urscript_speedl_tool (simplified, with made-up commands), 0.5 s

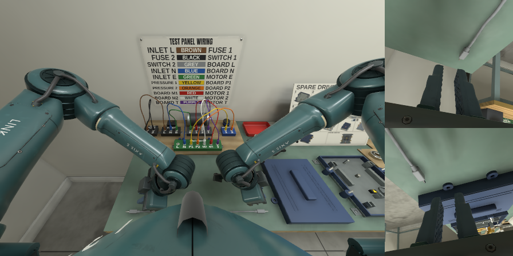R 223 442 166, 62 78 1, 3 -3 100, 17. L -160 440 150, -63 78 0, 8 7 -99, 17. Base. Head 0 43. Camera 517, 0 68 73, 100 0 0

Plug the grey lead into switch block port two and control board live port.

right: speedl(in_tool([0.044, -0.069, 0.038, 0.01, -0.19, -0.07]), a=5)
right: rq_move(216)
left: speedl(in_tool([0.004, 0.040, 0.074, -0.02, -0.17, 0.18]), a=5)
left: rq_move(216)
set_base([0.000, 0.000, 0.000])
set_head([0.00, 0.00])
